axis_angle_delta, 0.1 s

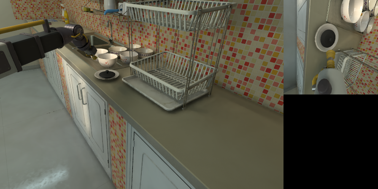R 713 352 989, 56 27 -78, 66 41 62, 40. Camera 358 -513 1296, 54 67 -50, 80 -60 6

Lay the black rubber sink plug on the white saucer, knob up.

position: -1.8 -0.9 1.8; rotation: 0.56 -0.83 0.06 8.9
